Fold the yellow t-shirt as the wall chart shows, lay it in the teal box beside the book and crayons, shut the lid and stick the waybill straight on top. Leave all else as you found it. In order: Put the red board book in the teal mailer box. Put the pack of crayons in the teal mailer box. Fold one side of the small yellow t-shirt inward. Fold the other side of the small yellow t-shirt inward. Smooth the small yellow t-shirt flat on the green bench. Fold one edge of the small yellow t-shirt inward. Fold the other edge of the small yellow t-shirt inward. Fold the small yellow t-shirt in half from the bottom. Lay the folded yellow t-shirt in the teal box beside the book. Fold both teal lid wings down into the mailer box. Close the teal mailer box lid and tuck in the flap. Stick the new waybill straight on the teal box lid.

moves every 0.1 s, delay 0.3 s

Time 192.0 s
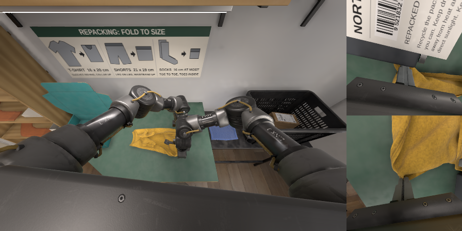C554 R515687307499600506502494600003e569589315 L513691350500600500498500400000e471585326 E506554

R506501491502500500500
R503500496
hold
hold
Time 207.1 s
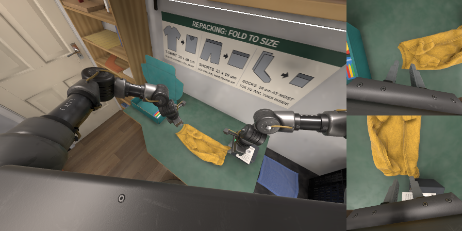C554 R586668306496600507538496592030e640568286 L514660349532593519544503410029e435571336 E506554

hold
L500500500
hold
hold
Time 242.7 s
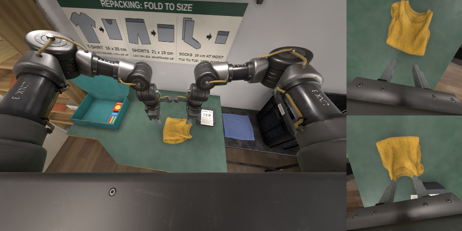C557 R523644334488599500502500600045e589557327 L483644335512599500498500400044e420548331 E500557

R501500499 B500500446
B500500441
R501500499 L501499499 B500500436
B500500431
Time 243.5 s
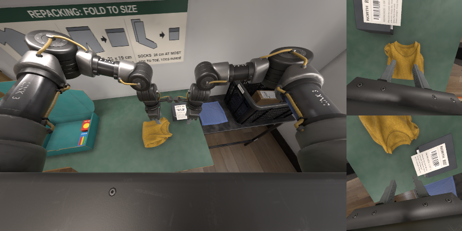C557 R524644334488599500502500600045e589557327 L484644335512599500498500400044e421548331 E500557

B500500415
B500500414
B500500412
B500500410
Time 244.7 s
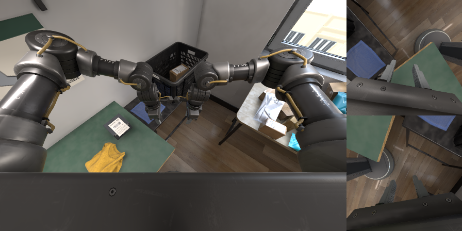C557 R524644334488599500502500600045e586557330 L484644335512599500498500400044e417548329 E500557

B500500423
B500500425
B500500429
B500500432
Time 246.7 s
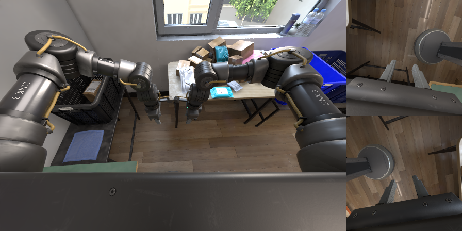C557 R523644334488599500502500600045e589557327 L483644334512599500498500400044e420548331 E500557

B453500501
B445500500
B439500500
B435500500
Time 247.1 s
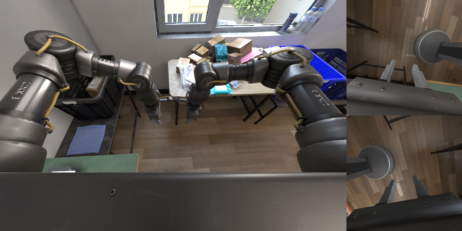C557 R523644334488599500502500600045e589557330 L483644335512599500498500400044e420548334 E500557

B431500501
B429500501
B428500501
B427500500
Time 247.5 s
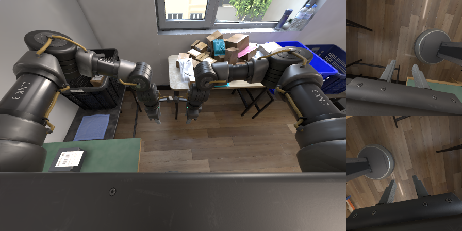C557 R523644334488599500502500600045e589557327 L483644335512599500498500400044e420548331 E500557

B429500500
B431500500
B436500501
B442500501
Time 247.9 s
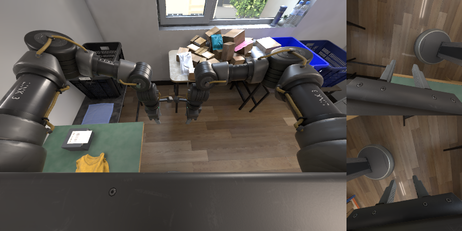C557 R523644334488599500502500600045e589557327 L483644335512599500498500400044e420548332 E500557

B448500500
B455500500
B463500500
B473500500
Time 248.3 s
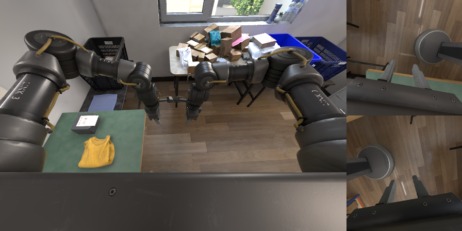C557 R523644334488599501502500600045e589557328 L483644335512599500498500400044e420548332 E500557

B481500500
hold
B498500504
B501500513
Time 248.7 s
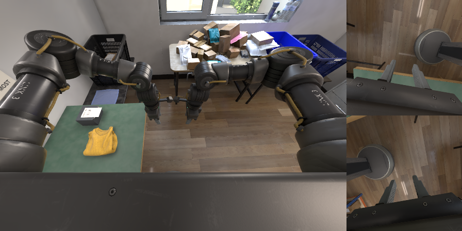C557 R523644334488599501502500600045e589557329 L483644335512599500498500400044e420548334 E500557

B500500525
B500500536
L497499498 B500500545
R498499499 B500500554
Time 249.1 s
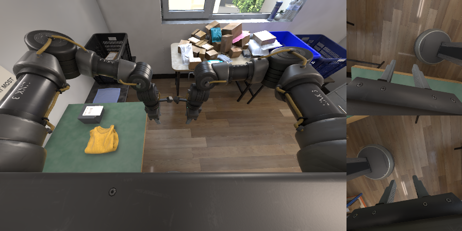C557 R523644334488599500502500600045e588557327 L483644334512599500498500400044e420548331 E500557

B500500563
R499500501 B500500570
R499500500500499500500 L499500500500499500500 B500500576
B500500579
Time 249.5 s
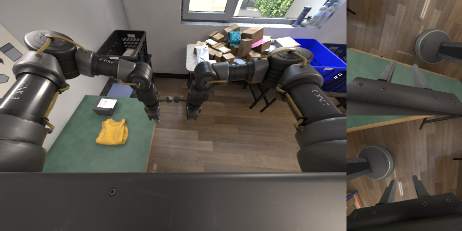C557 R523644334488599500502500600045e589557327 L483644335512599500498500400044e420548331 E500557

B500500582
B500500584
R500500500 B500500583
B500500581
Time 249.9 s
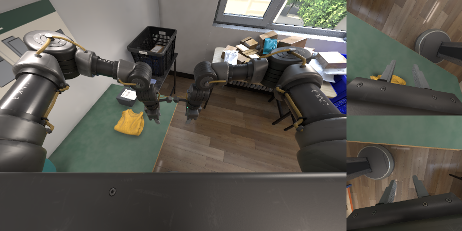C557 R523644334488599500501500600045e589557327 L483644335512599500499500400044e420548331 E500557

B500500577
B500500572
B500500565
B500500557
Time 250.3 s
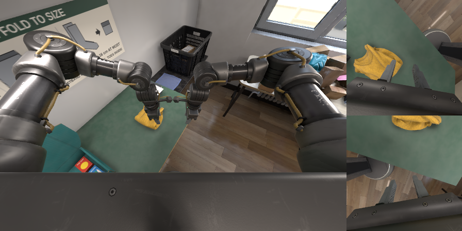C557 R523644334488599500501500600045e592557325 L483644335512599500499500400044e423548334 E500557

B500500549
L502500500 B500500539
B500500529
R502499499 B500500518
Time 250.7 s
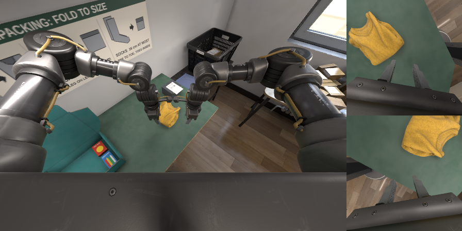C557 R523644334488599500501500600045e589557327 L483644335512599500499500400044e420548331 E500557

R502500499500501500500
R502500500 L502499500500501500500
hold
L501500500
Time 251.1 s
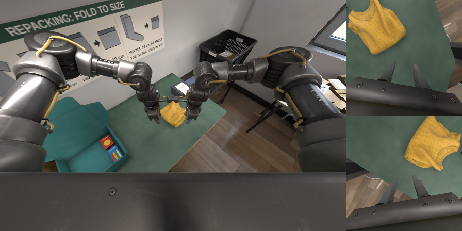C557 R523644334488599500501500600045e589557327 L483644335512599500499500400044e421548332 E500557

hold
hold
hold
hold
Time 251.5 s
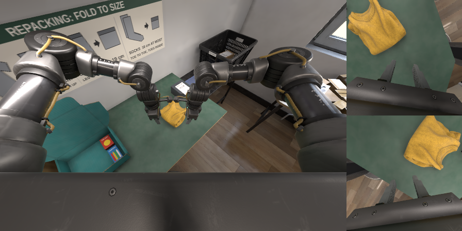C557 R523644334488599500502500600045e589557327 L483644335512599500498500400044e420548331 E500557

R495500499501506500500 L498500507501506500500
R490500499501511500500 L496500514502511500500
R486501499502514500500e486497503 L495500519502514500500
R485501500502515500497e481490504 L495501519502515500497
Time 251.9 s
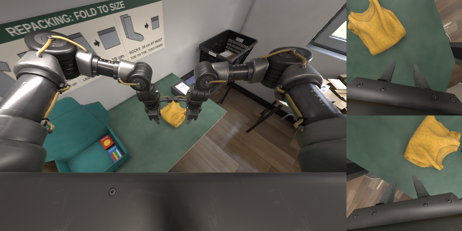C557 R523644334488599501504500600045e588557328 L483644335512599500496500400044e420548332 E500557

R486501500502515500500 L496502519502515500497
R486501501502514500500 L496502518502515500500
R487502502502514500500 L497502517502514499500
R487503504502514499500 L498503517502514499500
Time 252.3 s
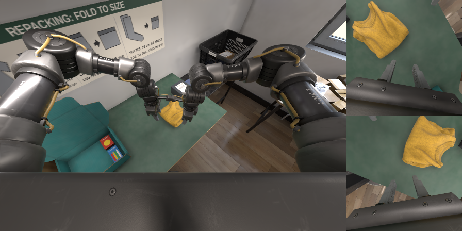C557 R518644334489599505521498598045e584556328 L482644342512599500479502402044e420547331 E500557

R486506505502514499500 L498506518502513499500
R485510507503514499497 L498510518502514499500
R484517508503514499500 L498517519503514499497
R484522510503514498500 L500522519503514499500
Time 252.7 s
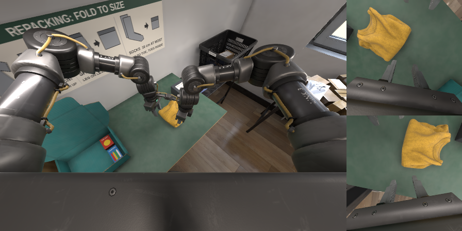C557 R513645335491599509539495592042e577556330 L481645349513599500461505408041e420547332 E500557

R484526510502514498500 L501526519503513499500
R484527510502513499497 L500527517503513498497
R487527508502511499500 L501527514503511498500e510516501
R490525507503509499500 L501525510502509499500
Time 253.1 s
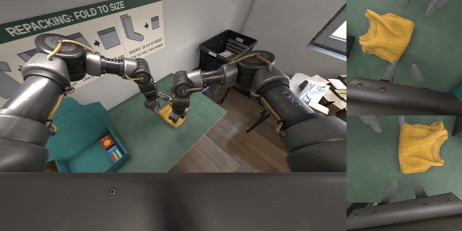C557 R507652339495599514555491583039e568561330 L480652356515599500445508417038e423550332 E500557

R494522504502507499500 L502521507502507499500
R496519503502506499500 L502519505501506499500
R498517502501504499500e491510496 L502518504501505499500
R498516501501504500500e492508497 L501517503501504499500
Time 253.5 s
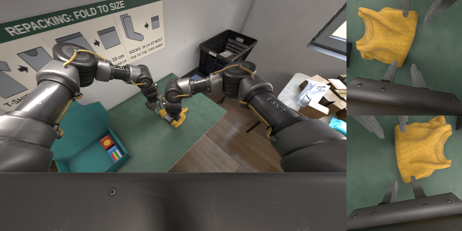C557 R502662342499599517567488574036e559568328 L481662361517599500434512426035e427556332 E500557

R499515501 L501515502
R499514500500502500500 L501514502501502500500
R499512500 L501512500
R500511500 L501511500
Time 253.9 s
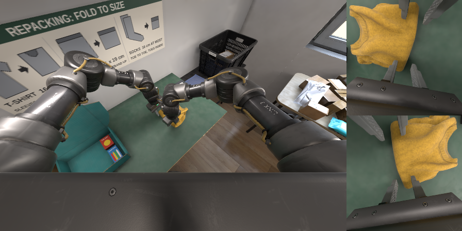C557 R501669343501598518571486569036e555573327 L482669363518598501429514431035e430562332 E500557

R500511500 L500510500
R500510500 L500510500
R500508500 L500508500
R500507500 L500507500
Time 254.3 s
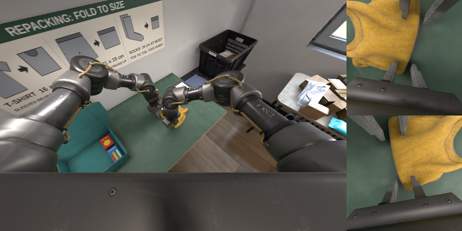C557 R501674343501598518571486569036e554576326 L482674363518598501428514432035e431565331 E500557

hold
hold
hold
L500501500
